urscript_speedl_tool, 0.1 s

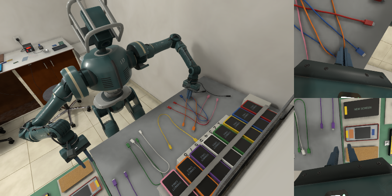R -344 639 307, 25 94 -23, -69 0 -72, 28. L 229 744 807, -14 98 -15, -71 0 70, 2. Base. Camera 766, -7 66 74, 99 10 0

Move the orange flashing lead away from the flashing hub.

speedl(in_tool([0.000, 0.000, 0.000, 0.00, 0.00, 0.00]), a=5) # right
rq_move(190) # right
speedl(in_tool([-0.024, 0.129, -0.076, 0.06, 0.19, -0.10]), a=5) # left
rq_move(255) # left
set_base([0.000, 0.000, 0.00])
